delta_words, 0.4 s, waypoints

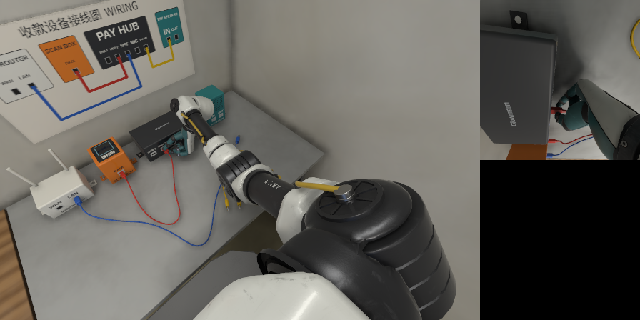R -268 623 528, -91 34 -22, 36 93 -6, 1, tips 10 37 123, 15 60 126, 7 45 63, -10 43 56, -22 41 51. Base. Head -43 52. Camera 662, 1 79 61, 100 -1 0

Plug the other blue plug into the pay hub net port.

R right 10 up 6 tipaway 5 tipright 4 open 8t504494501i500503499m500499506r500498505l501498505 B500500499 E502499
